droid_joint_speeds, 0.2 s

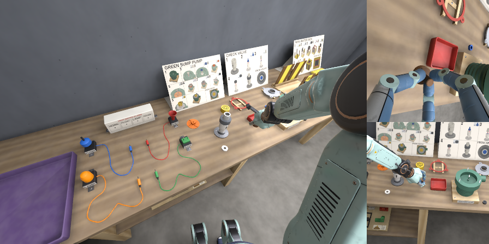R joints 24 15 116 -2 2 62, 504 -241 98, 54 -30 -79, 4 -93 37, 9, tips 0 -13 146, 10 6 145, -10 7 147. Torso joints 189. Camera 57 202 618, 68 -7 -73, -10 -100 0

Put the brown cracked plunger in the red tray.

[0.14, 0.41, -0.66, 0.25, 0.15, -0.27, 1.00, 0.000, 0.000, 0.000, -0.009, -0.002, -0.004, 0.008, -0.012, -0.007, 0.000]
